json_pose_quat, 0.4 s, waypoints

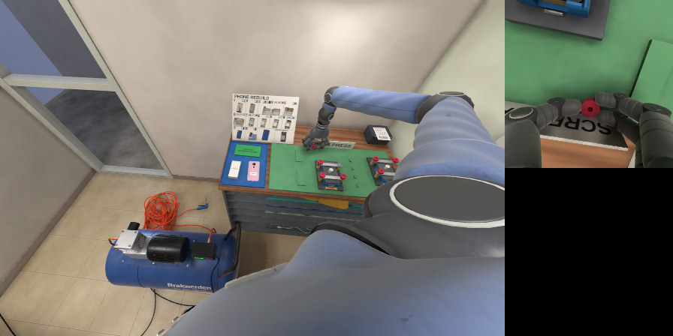R 665 -766 22, 1 -1 -100, 45 89 0, 21, tips 0 -23 158, 15 18 159, -15 22 160. Base. Head -28 52. Camera 123 -47 878, 54 -28 -79, -47 -88 0
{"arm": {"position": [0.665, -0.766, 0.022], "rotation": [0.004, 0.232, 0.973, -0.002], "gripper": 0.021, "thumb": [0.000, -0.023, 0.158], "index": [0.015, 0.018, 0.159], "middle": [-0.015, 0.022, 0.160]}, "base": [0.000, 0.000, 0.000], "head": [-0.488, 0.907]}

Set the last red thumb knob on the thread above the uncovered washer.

{"arm": {"position": [0.654, -0.766, 0.070], "rotation": [0.004, 0.033, 0.999, -0.001], "gripper": 0.006, "thumb": [0.000, -0.019, 0.156], "index": [0.015, 0.015, 0.158], "middle": [-0.015, 0.018, 0.158]}, "head": [-0.487, 0.907]}
